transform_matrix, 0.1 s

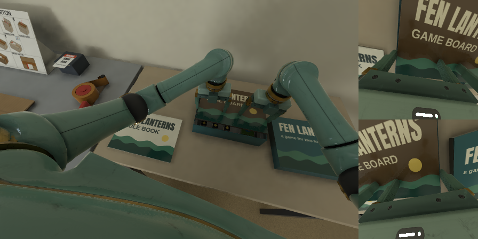R 529 -145 93, -2 9 -100, 14 -99 -9, 104. L 507 31 95, 1 -8 -100, 14 -99 8, 104. Base. Camera 125 22 565, 50 20 -85, 37 -93 0
right matrix: 0.991 0.135 -0.018 0.529 0.136 -0.987 0.090 -0.145 -0.006 -0.092 -0.996 0.093; gripper: 0.104
left matrix: 0.990 0.139 0.008 0.507 0.139 -0.987 -0.079 0.031 -0.003 0.079 -0.997 0.095; gripper: 0.104
base: 0.000 0.000 0.000

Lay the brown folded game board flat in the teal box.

right matrix: 0.989 0.144 -0.026 0.528 0.146 -0.982 0.121 -0.133 -0.009 -0.123 -0.992 0.093; gripper: 0.100
left matrix: 0.990 0.140 0.008 0.509 0.140 -0.983 -0.117 0.025 -0.008 0.117 -0.993 0.095; gripper: 0.100
